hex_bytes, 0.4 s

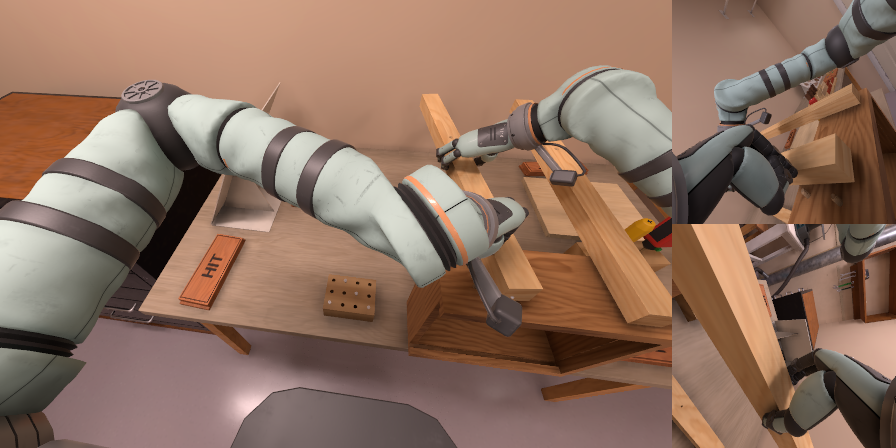R 226 323 401, 6 87 48, -99 -1 14, 34, tips 10 14 104, 18 59 105, 5 61 105. L 198 293 193, 31 94 13, -75 32 -58, 0, tips 17 -37 68, 15 -37 103, 5 -37 63. Base. Head 8 44. Camera 1369, -1 78 62, 100 2 0

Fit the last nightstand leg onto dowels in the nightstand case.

80C80D80A8187B48DBC438127F97FE8008008008008008007F280B7F1800800800FFF800800800800800800800800800800800800800800
